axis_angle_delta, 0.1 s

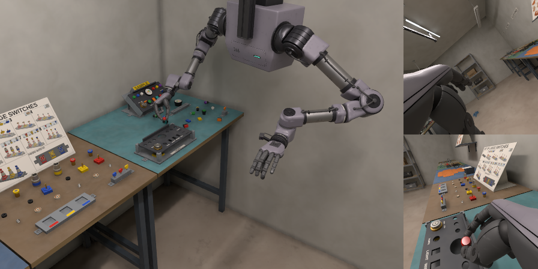R 283 -367 126, 22 64 -73, 94 -33 -1, 5, tips 15 32 124, 22 60 125, 5 45 63, -12 43 56, -28 40 51. L 379 374 228, 60 22 -77, -72 -26 -64, 96, tips 15 12 123, 26 -105 124, 5 -106 125, -16 -106 122, -40 -102 103. Base. Camera 1212 1052 981, -56 -67 -49, -77 64 1

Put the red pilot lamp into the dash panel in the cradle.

right position: 0.0 0.3 -0.1; rotation: 0.49 -0.84 0.23 2.2; gripper: 0.0; thumb: 0.3 1.4 -0.4; index: -0.1 -1.3 -0.4; middle: 0.0 0.0 0.0; ring: 0.0 0.0 0.0; little: 0.0 0.0 0.0
left position: 0.0 0.0 0.0
